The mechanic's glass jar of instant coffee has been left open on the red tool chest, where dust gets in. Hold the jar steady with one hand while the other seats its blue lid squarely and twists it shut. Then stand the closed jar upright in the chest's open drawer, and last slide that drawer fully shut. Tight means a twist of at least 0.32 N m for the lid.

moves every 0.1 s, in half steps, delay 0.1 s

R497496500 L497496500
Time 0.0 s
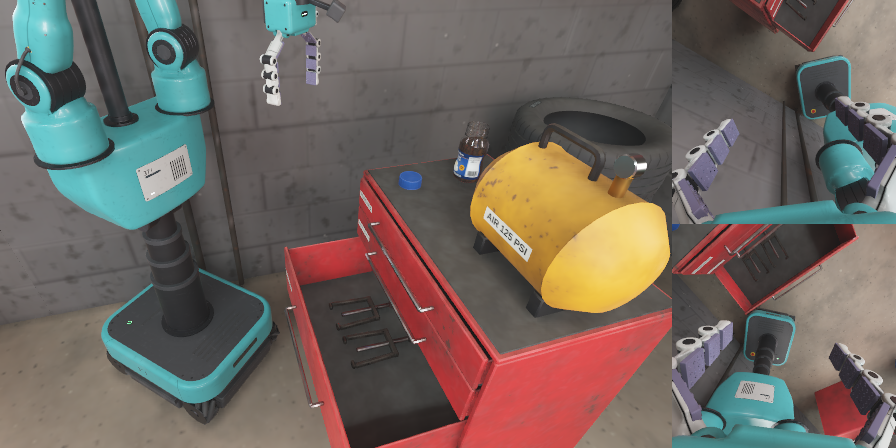C537 R483565438500600500453500412116e379491463 L478558540500600500453500412116e371486551

L506502497499500499500
L523508494499498496500
R497498500 L551522489496496493500
L581534482494492489500
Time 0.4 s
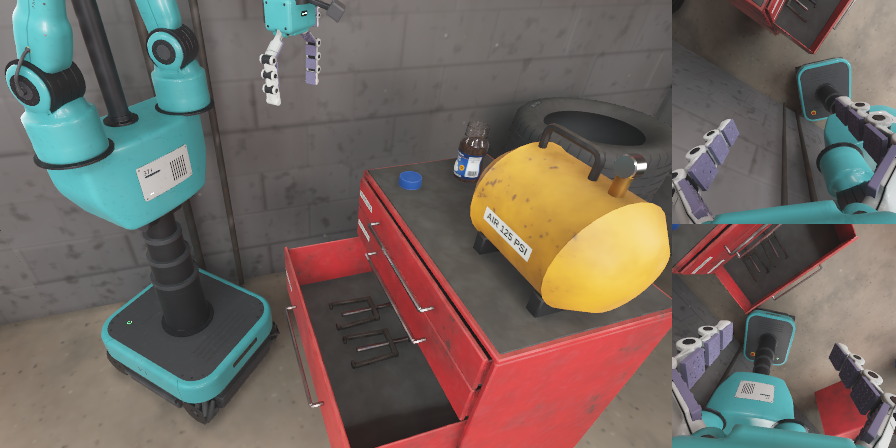C537 R482565438500600500453500412116e379491463 L480559539501600499453500412116e372486551

L609546476491490483500
L630556472490488479497
L643560470490486476500
L650562469490486476500
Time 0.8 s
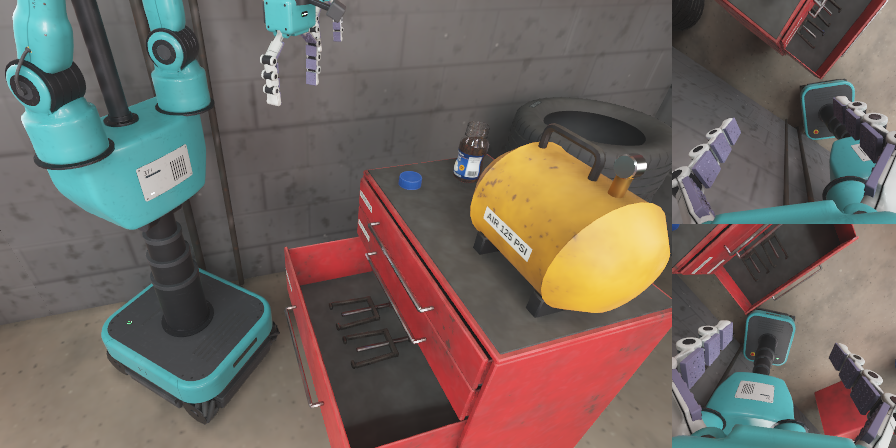C537 R483565438500600500453500412116e379491463 L500568535510599495459500409113e386484550

L651564467490486476500
L651564467491486475500
L651564467491486475500
L651564467491486472497
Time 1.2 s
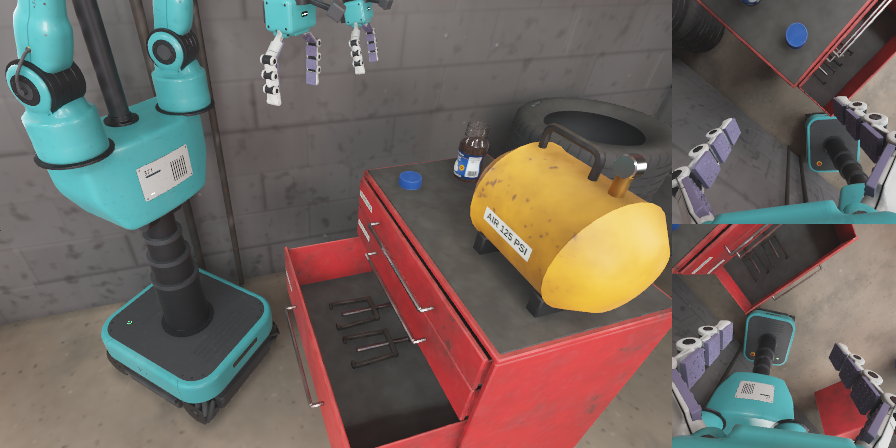C537 R483565438500600500453500412116e379491463 L526580530524597491467500406113e407486547

L651564467491486472500
L651564467493488473496
L651564467493488473500
L651562467493486473500
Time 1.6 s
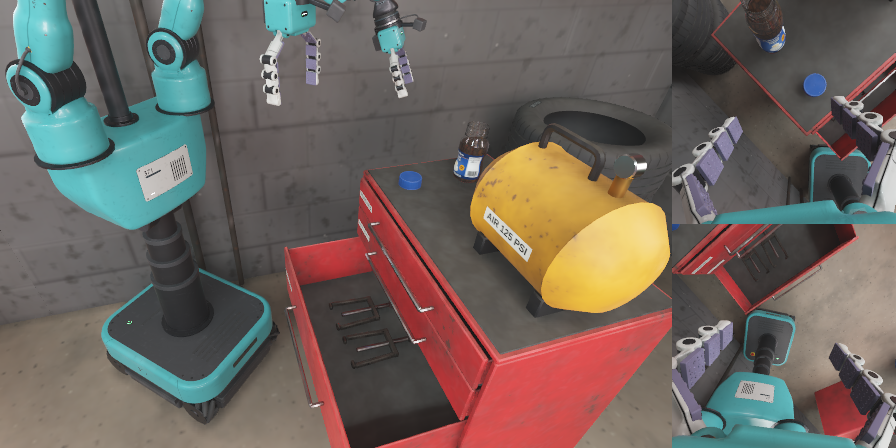C537 R482565438500600500453500412116e378491463 L553592524539592490474500403109e428494544

L644560469494486475500
L630554472496488476500
L605542477497490480500
L576528483499494484500
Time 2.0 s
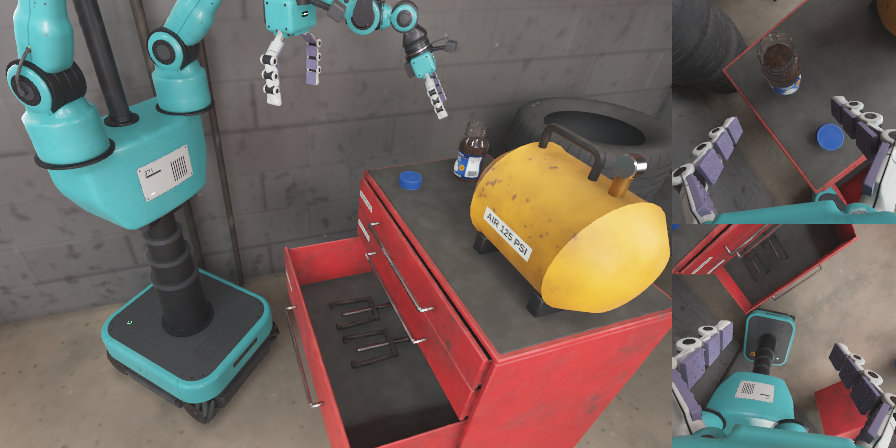C537 R483565438500600500453500412116e378491463 L578603520551585490482500402109e447507541

L547514490499496490500
L523504494499498493500
L506498497
hold
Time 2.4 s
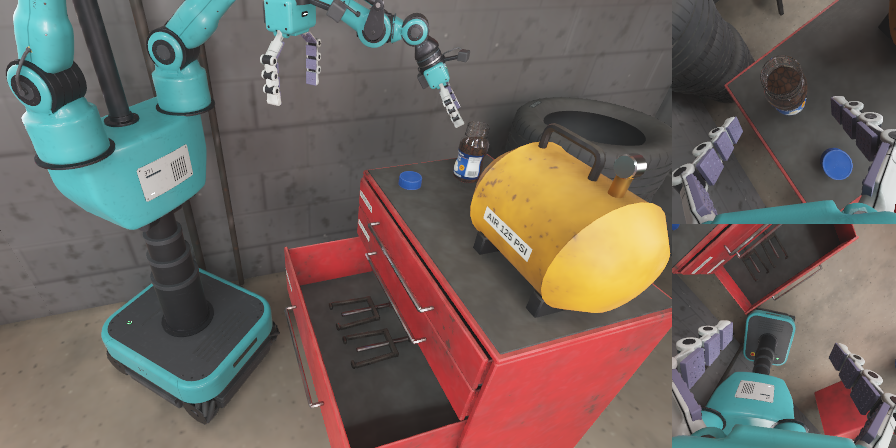C537 R483565438500600500453500412116e378491463 L586607518556582491484500401109e453514539

hold
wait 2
L496494499
L494492500
hold
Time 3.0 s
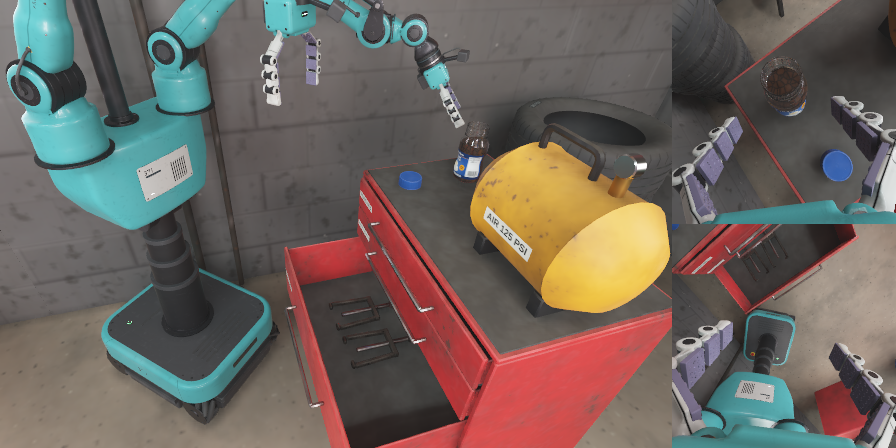C537 R483565438500600500453500412116e378491463 L586607518557582491484500401109e453514539

L496492499
hold
hold
hold
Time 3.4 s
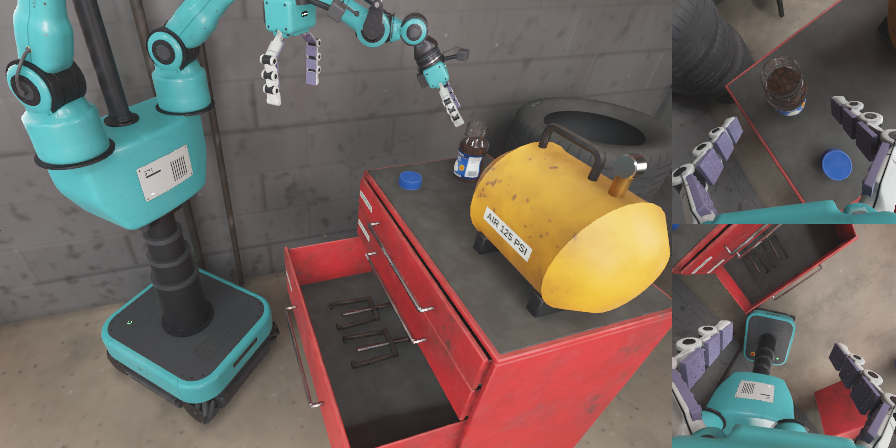C537 R483565438500600500453500412116e378491463 L586606518557582491484500401109e453514539

L507510499
L518526496
L535550493
L548568489
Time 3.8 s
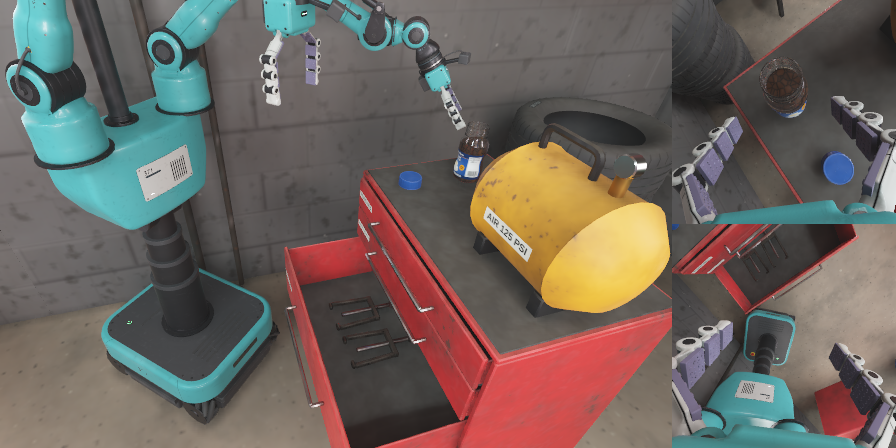C537 R482565438500600500453500412116e378491463 L588609517557582491484500401109e455516539

L555578487
L552578487
L542564491
L530546493
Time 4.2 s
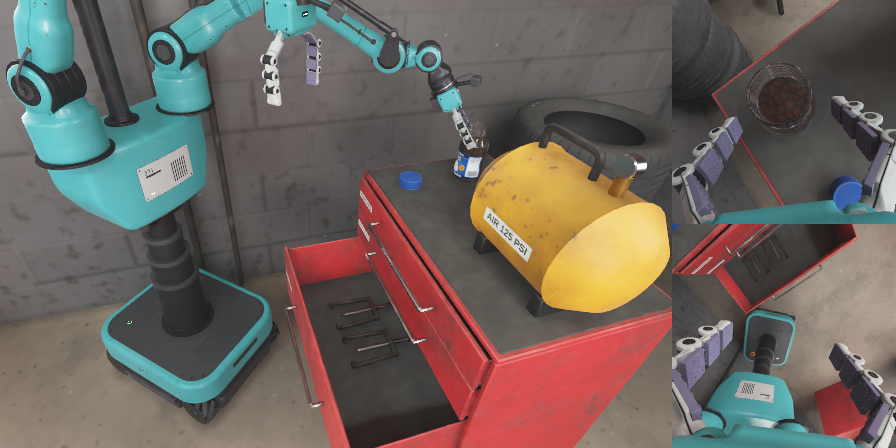C537 R483565438500600500453500412116e378491463 L598623516556582491484500401109e464529537

L516524496
L506508497500500500460
L499500499500500500460
L497496500500500500460
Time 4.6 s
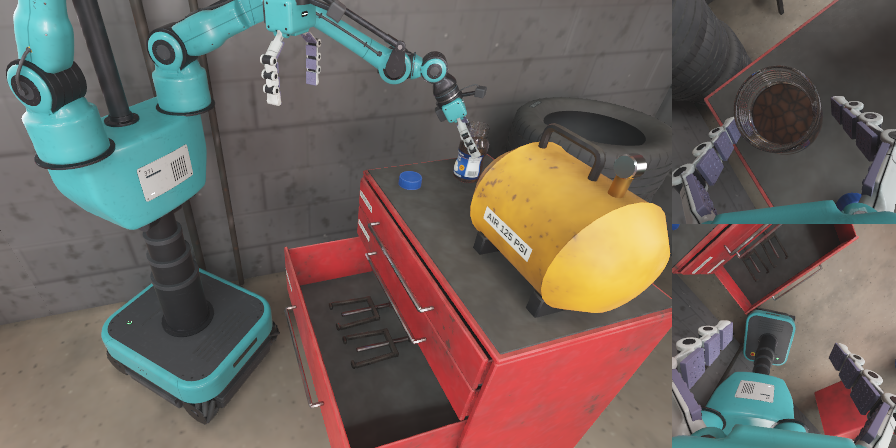C537 R482565438500600500453500412116e378491463 L601628515556582491484500401109e468537537

hold
L497494500500500500460
L497498503501500499460
L501500501501500499490
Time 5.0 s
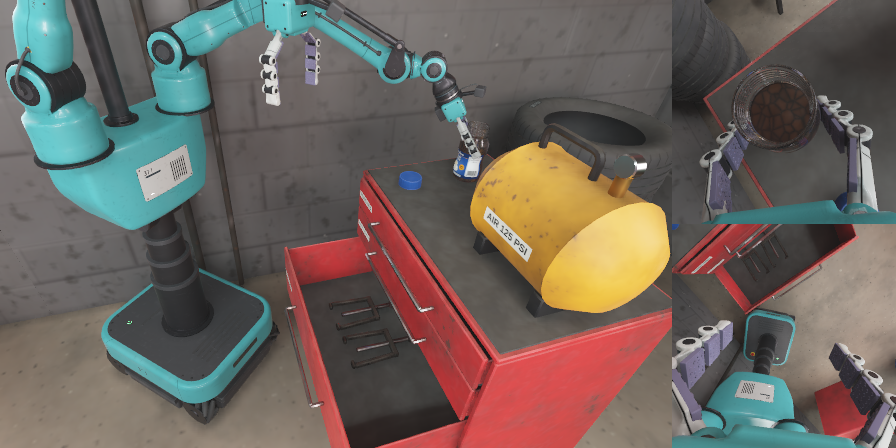C537 R482565438500600500453500412116e378491463 L601627515556582490484499401078e468537537

L501498501501500499490
L501498501501498499490
hold
L500496500
L499482499501500499500
L492468492
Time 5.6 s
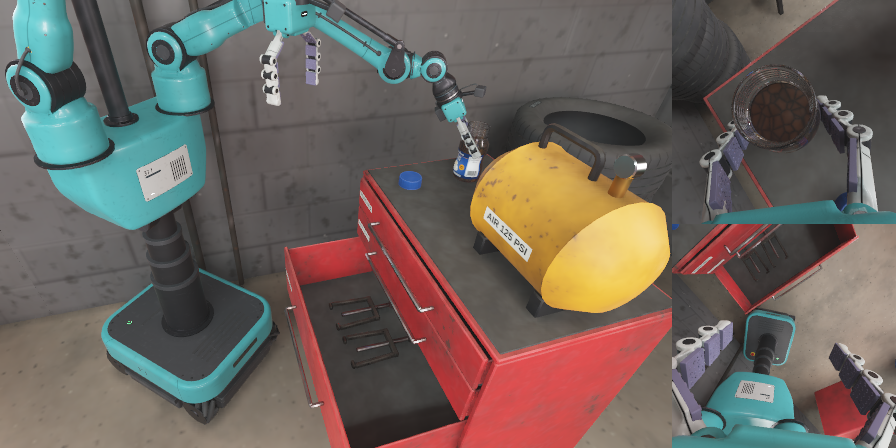C537 R482565438500600500453500412116e378491463 L601627515556582491484499401078e468537537

L465466468
L433472442
L412480421
L405486414
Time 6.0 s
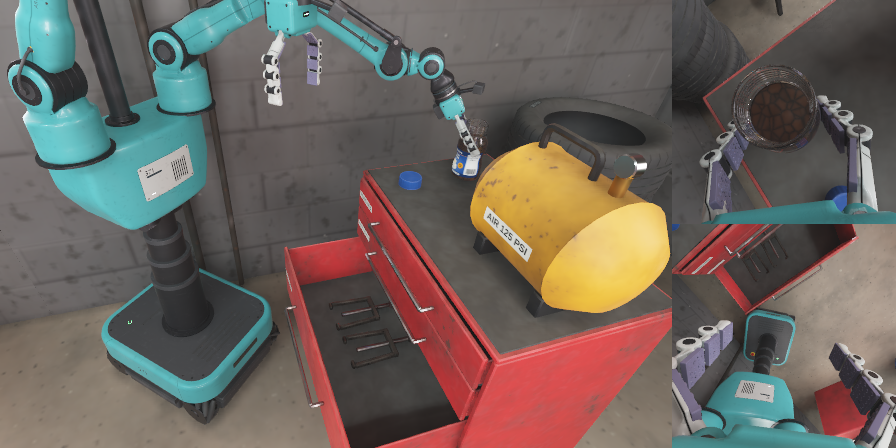C537 R483565438500600500453500412116e378491463 L597624511557582491484500401078e464531535

L405490411
L405494411
L404494412
L404494412
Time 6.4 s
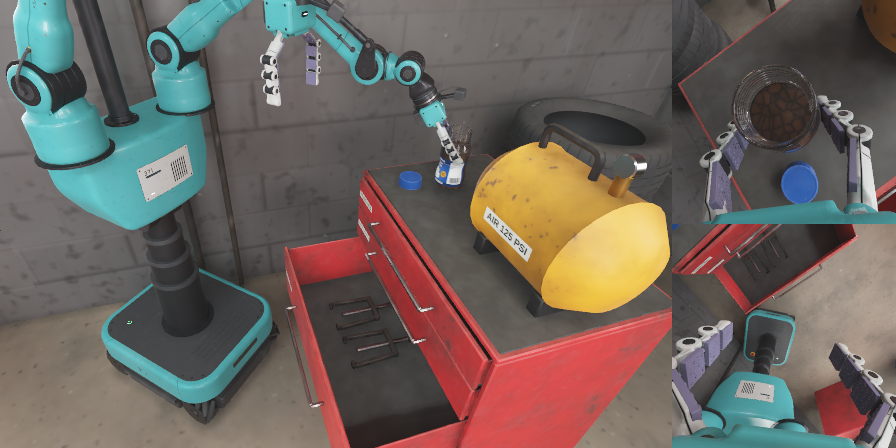C537 R483565438500600500453500412116e378491463 L581623495557582491484500401078e457522528

L404492412
L408494414
L418500424
L433508439
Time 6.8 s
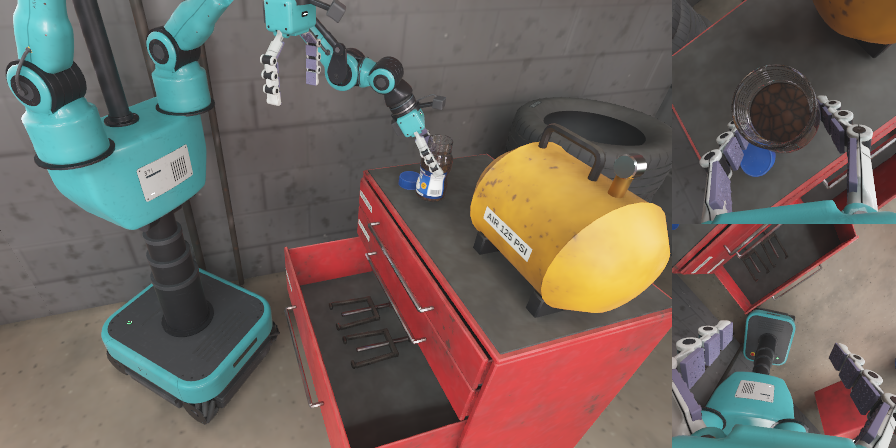C537 R482565438500600500453500412116e378491463 L565623480557582491484500401078e449516521

L459516465
L479520484
hold
L497506500500500500527
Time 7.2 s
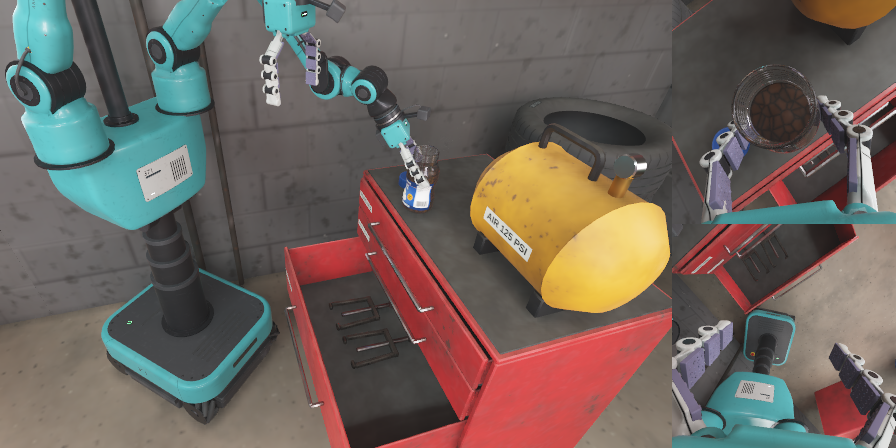C537 R482565438500600500453500412116e378491463 L557627472557582491484500401078e447515517

hold
hold
hold
hold
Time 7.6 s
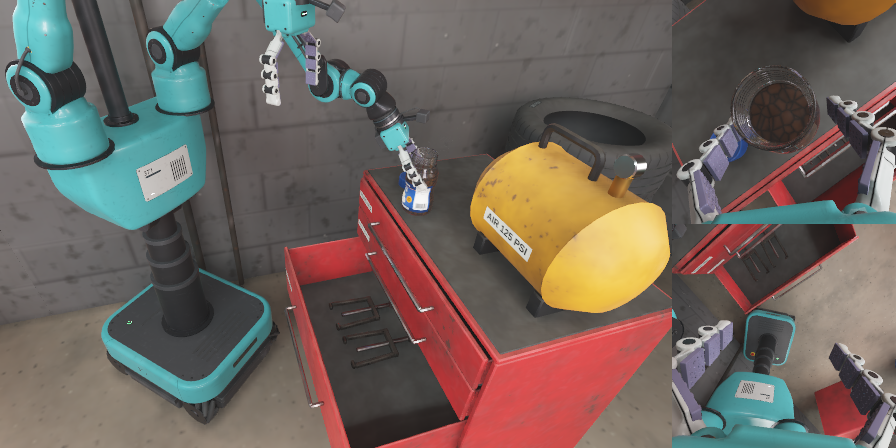C537 R482565438500600500453500412116e378491463 L557628472557582491484500401106e448516517

hold
L496494501
L490484501
L480470503
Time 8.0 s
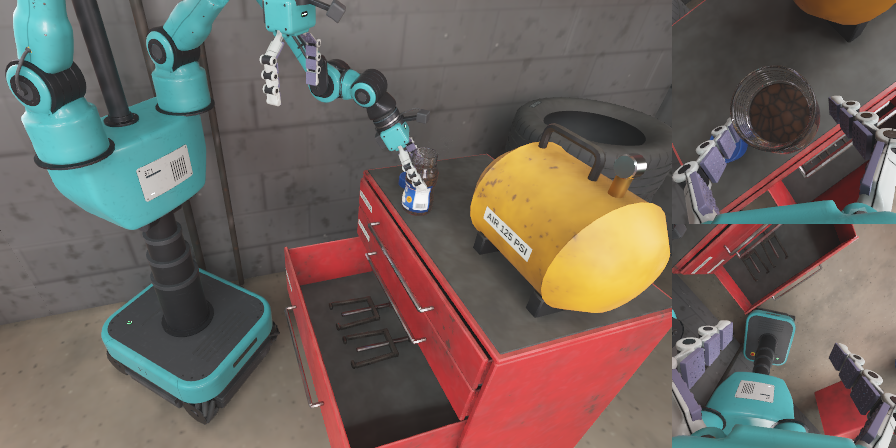C537 R482565438500600500453500412116e378491463 L557628472557582491484500401105e448516517

L463446506
R499498501 L446422509
R507508507497498494500 L431398516499498501500
R520522514493494487500 L426388523496492507496
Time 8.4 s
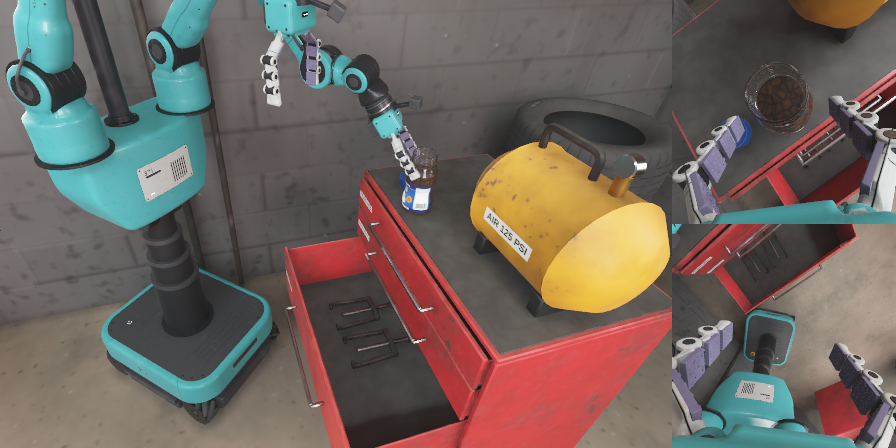C537 R483566438500600500453500412116e378491463 L550618473557582491484500401105e442510519

R540548525489488475500 L455410542489474523500
R561570538483484463497 L492442562479454538493
R581592549479480453500 L527474575477438548500
R596604556477476446496 L544490581479432552497
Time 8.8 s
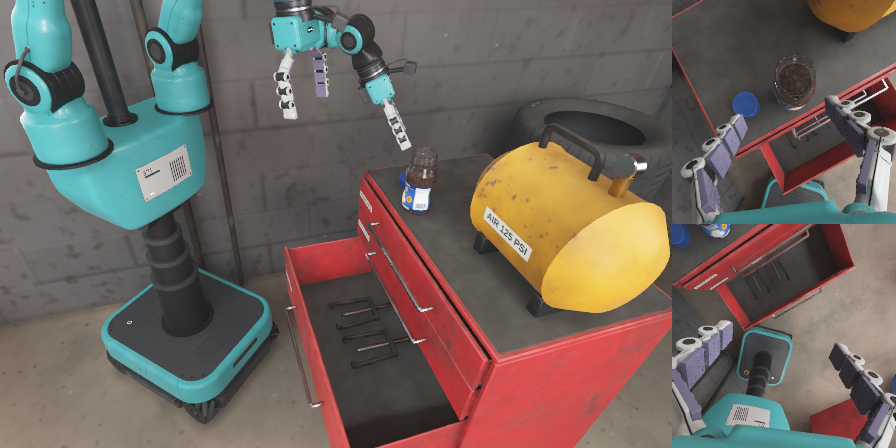C537 R490575442516599493459500409116e378490465 L544604481546589493503491400098e432500526

R600610561479474439500 L548498579483428551500
R600612564482472436500 L545498579487428550500
R599612565483472435500 L540498571494434545500
R599612565486472435497 L534498562497442540497
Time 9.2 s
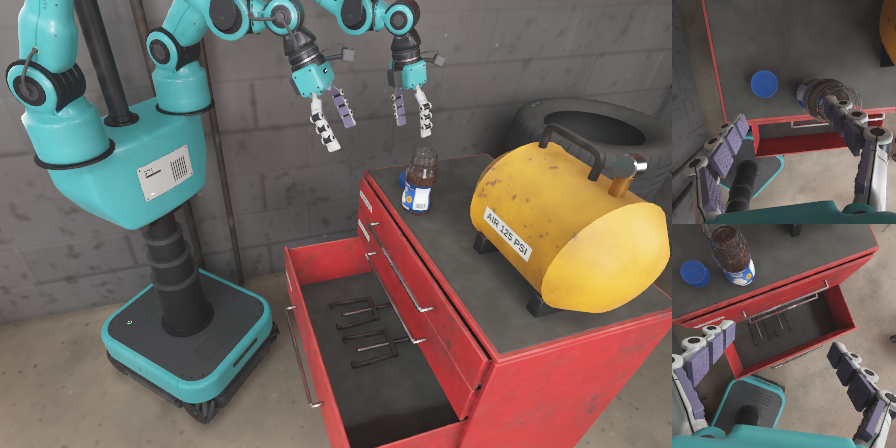C537 R508595453550586487474500403112e382492468 L552604494518598497547489412095e443507529

R599612565489474435500 L526498545500456528500
R596610565491474435500 L517498531503468520500
R586600561493474439500 L507496516501482510500
R575588552496478448500 L500496508501492504500
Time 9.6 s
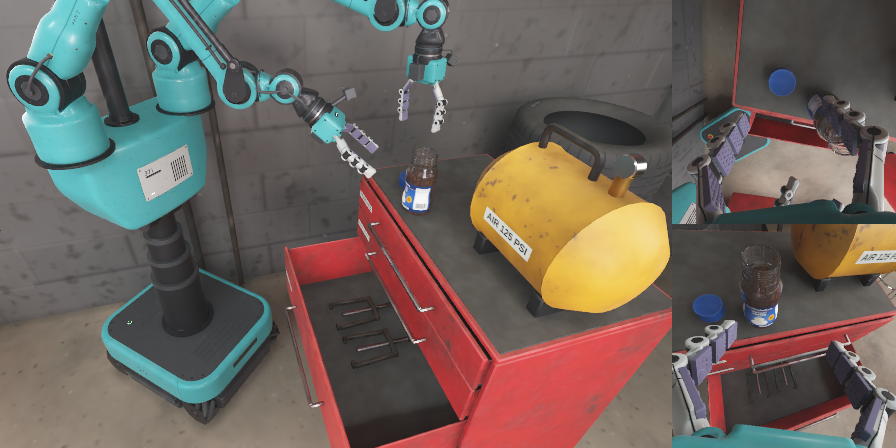C537 R526615464580560492490500401109e402505470 L557604502501600500569499428092e454517530

R557568540499484459500
R538548530500488472500
R518526516500492483500
R507510507
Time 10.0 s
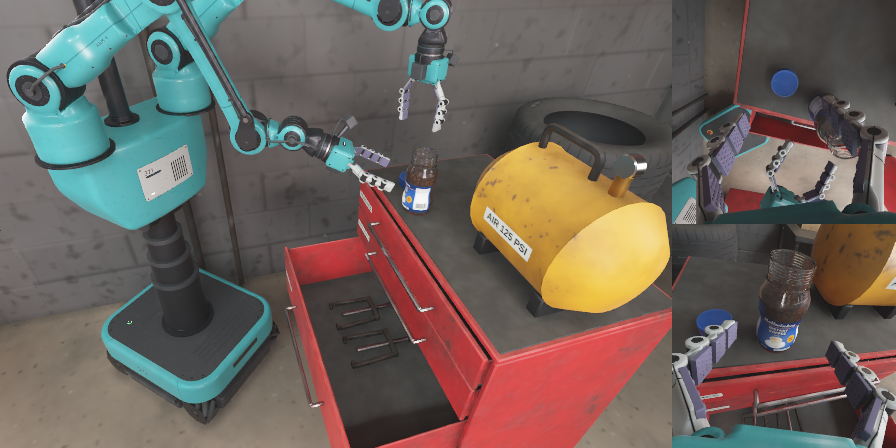C537 R536627471592539499499500400109e420524471 L557604503500600500571500429092e455519531

hold
hold
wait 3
R496492499
hold
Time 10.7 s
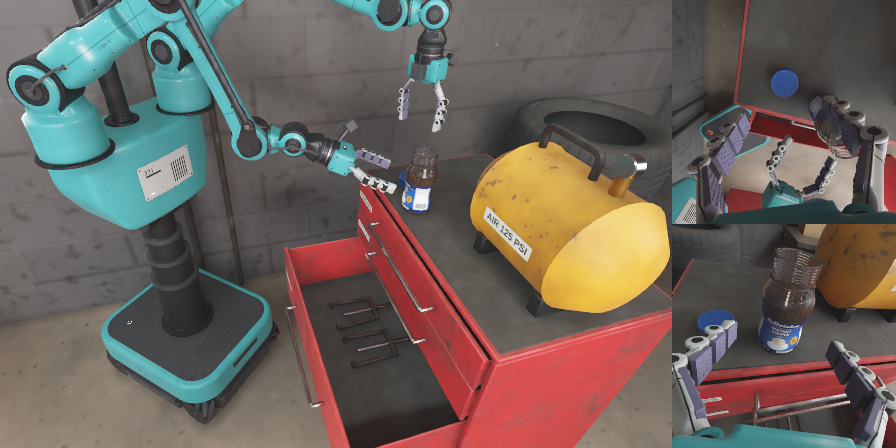C537 R537628472593537500501500400109e422528471 L557604503500600500570500429092e455519531

hold
hold
hold
R499498501 L497510497
R499498504 L497528497
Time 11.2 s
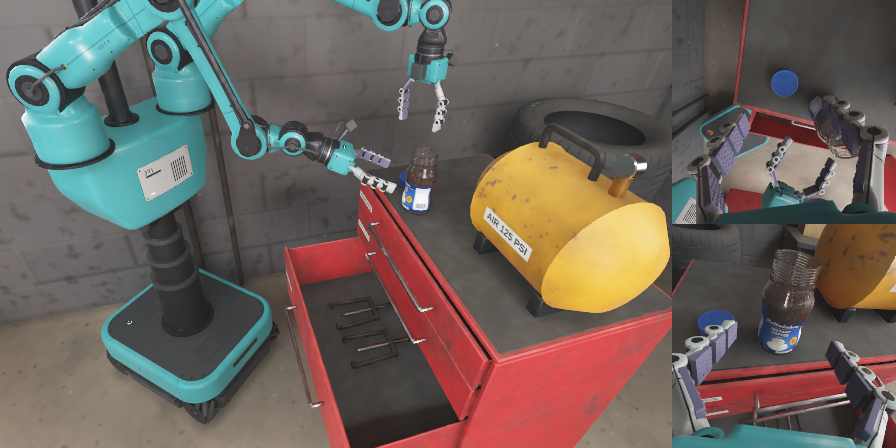C537 R537628472593537501501500400109e421527471 L557604503500600500570500429092e455519531

R500498506 L497554497
L497576500500500500497
L497592500
L497598500
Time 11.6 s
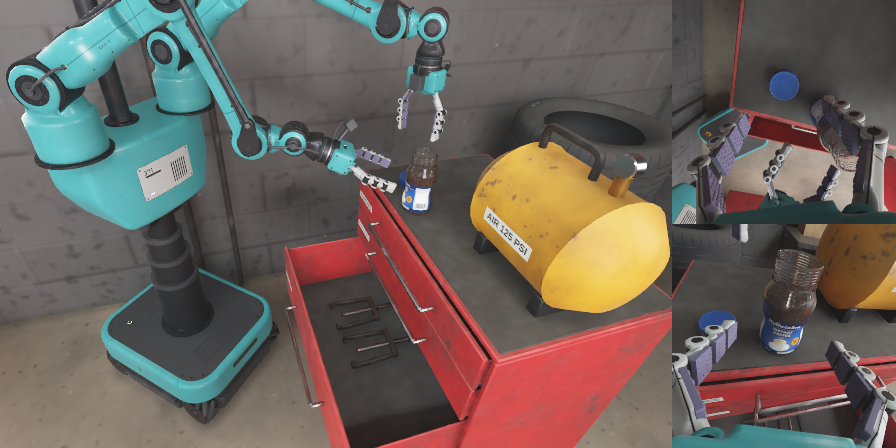C537 R537628472593537501501500400109e422527472 L557613503500600500570500429092e457521530

L496598499
L496598499500500500496
L496596499
L496590499
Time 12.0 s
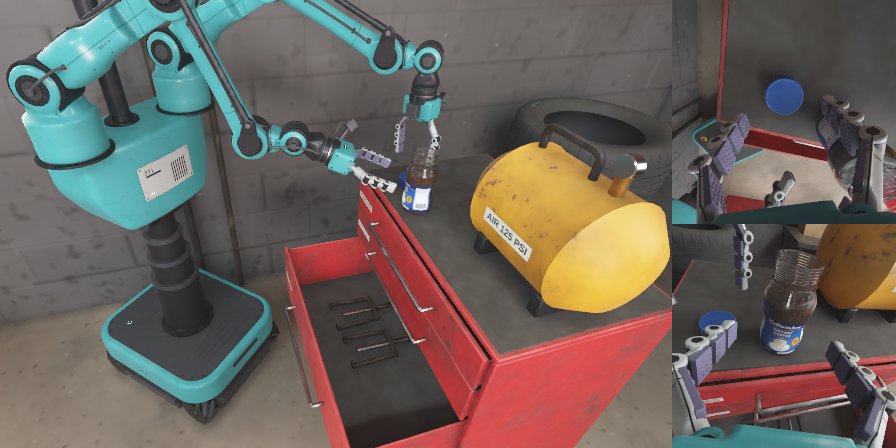C537 R537628473593537501501500400109e422527472 L557631503500600500570500429088e462529529

L497572500
L497550500
L497526500
L496508499500500500460
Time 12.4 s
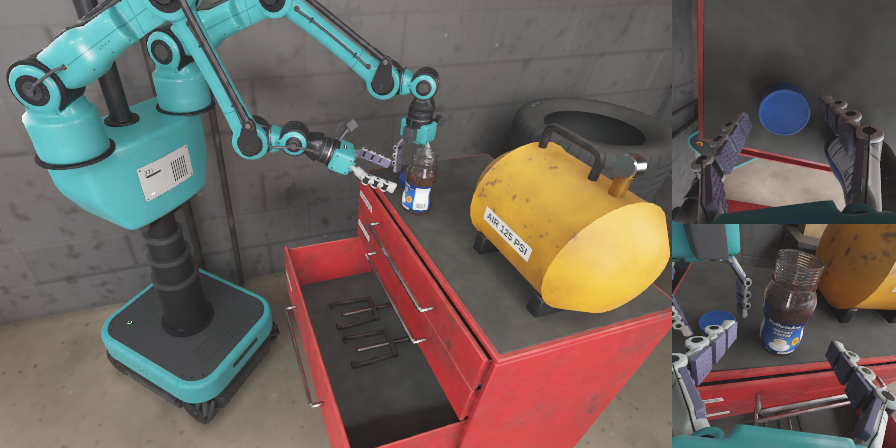C537 R537628473593538501501500400109e422527472 L557645503500600500570500429088e465536528

L496500499500500500460
L499496499500500500460
L499496499500500500460
L497496500500500500460
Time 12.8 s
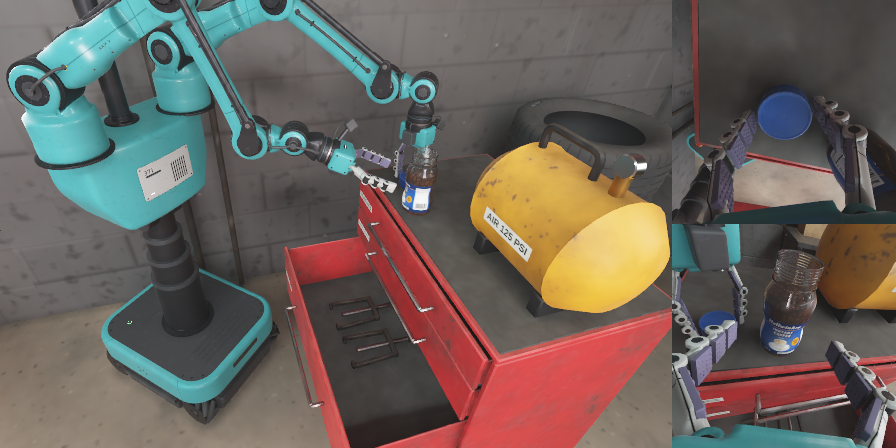C537 R537628473593537501501500400109e422527472 L557647503500600500570500429065e466537528

L497496500500500500490
L497496500500500500490
L497496500500500500490
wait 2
L497492500
L499480499500494500500
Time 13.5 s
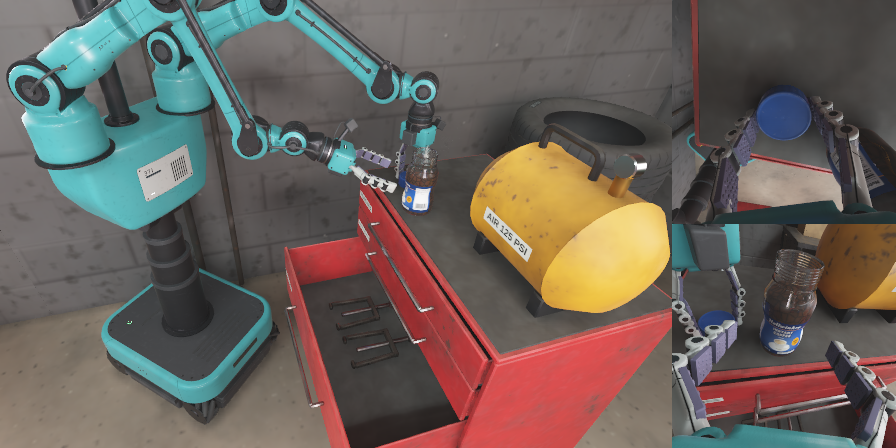C537 R537628472593537501501500400109e422527472 L557647503500600500570500429064e466537528

L499460499500488500500
L496428499501478499500
L496398499501468499500
L496368499500458500500
